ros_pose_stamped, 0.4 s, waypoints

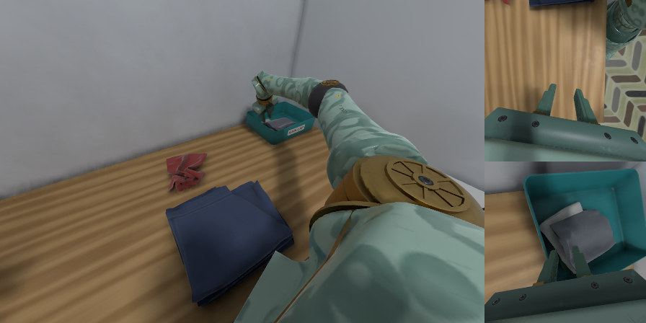R 534 -727 882, 9 -44 -89, -36 -85 38, 28. L 491 208 1033, -6 -25 -97, -82 56 -9, 35. Base. Head -52 42. Camera 171 -66 1260, 46 -58 -67, -79 -62 0
right_pose: {position: {x: 0.5344, y: -0.7269, z: 0.8824}, orientation: {x: 0.958, y: -0.169, z: 0.086, w: 0.216}}
right_gripper: {position: 0.0276}
left_pose: {position: {x: 0.4912, y: 0.2076, z: 1.0326}, orientation: {x: 0.458, y: -0.880, z: 0.096, w: 0.084}}
left_gripper: {position: 0.0352}
base: {forward: 0.0000, left: 0.0000, turn_left: 0.000}
head: {pan: -0.906, tilt: 0.734}

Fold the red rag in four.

right_pose: {position: {x: 0.5303, y: -0.7270, z: 0.9506}, orientation: {x: 0.962, y: -0.153, z: 0.052, w: 0.221}}
right_gripper: {position: 0.0306}
left_pose: {position: {x: 0.4911, y: 0.2076, z: 1.0328}, orientation: {x: 0.458, y: -0.880, z: 0.096, w: 0.084}}
left_gripper: {position: 0.0358}
base: {forward: 0.0000, left: 0.0001, turn_left: 0.000}
